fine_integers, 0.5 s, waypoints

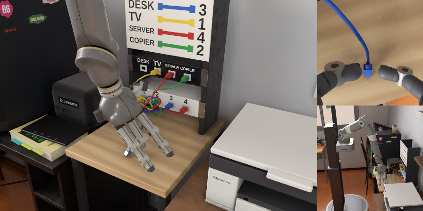R 498 -284 39, 28 -11 -95, -33 -94 1, 23, tips 0 -25 158, 30 125 157, 0 22 160, -30 123 159. Camera -58 -725 495, 76 49 -44, 54 -84 0
49820,-28372,3925,29964,-5130,4662,2349,0,-2462,15766,3034,12473,15680,0,2217,15984,-3034,12279,15876

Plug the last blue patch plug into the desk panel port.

50108,-28528,3213,29987,-5111,4711,2336,0,-2505,15812,3034,12427,15642,0,2201,16056,-3034,12546,15626
